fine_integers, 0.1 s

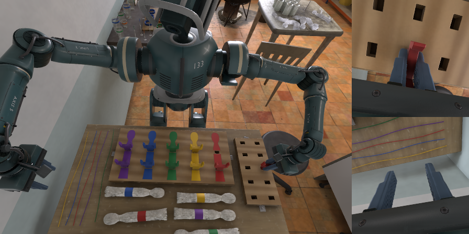R 515 -405 221, -1 0 -100, 100 1 -1, 46. L 390 387 27, 0 -33 -94, -100 0 0, 12. Base. Camera 650 -20 771, -56 0 -83, -3 100 2
51473,-40536,22110,-22111,-22225,100,4587,38980,38717,2703,20397,-20322,3481,1156,0,0,0

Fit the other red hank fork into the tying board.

51472,-40540,22109,-22112,-22224,99,4587,38980,38716,4003,20397,-20321,3481,49,-11,9,0
